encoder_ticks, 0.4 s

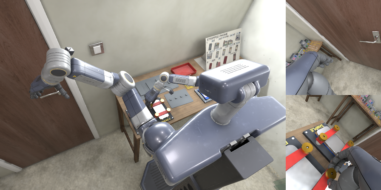R joints 23 64 -88 71 97 -65 -65, 461 11 912, 0 0 -100, -26 97 0, 17, tips 11 31 123, 24 63 124, 6 63 124, -10 41 61, -21 40 55. L joints 10 107 44 73 -73 -107 -26, 423 528 1367, 0 0 -100, -59 -80 0, 96, tips 15 12 123, 21 -106 124, 4 -106 125, -13 -107 122, -28 -104 102. Torso joints 658. Base. Camera -96 392 1919, 53 -29 -80, -44 -90 4
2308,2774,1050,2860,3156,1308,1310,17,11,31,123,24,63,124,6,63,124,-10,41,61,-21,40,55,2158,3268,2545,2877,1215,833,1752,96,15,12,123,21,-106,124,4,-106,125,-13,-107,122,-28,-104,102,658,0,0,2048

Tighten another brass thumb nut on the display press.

2414,2706,1005,3066,2784,1455,1915,2,21,59,112,22,50,120,5,50,119,-10,41,56,-21,41,52,2158,3268,2546,2875,1215,834,1754,96,15,12,123,21,-106,124,4,-106,125,-13,-107,122,-28,-104,102,658,0,0,2048
